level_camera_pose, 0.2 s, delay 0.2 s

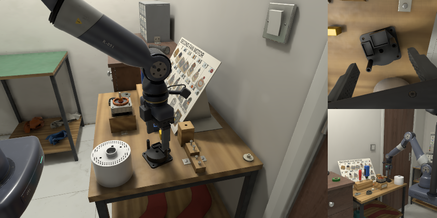R -23 384 502, 0 100 1, 52 0 -85, 80. Base. Camera 468, -1 50 87, 100 1 0
R494596375500600501552500415080 B500500500

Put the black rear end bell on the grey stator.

R494599376501600501552500415080
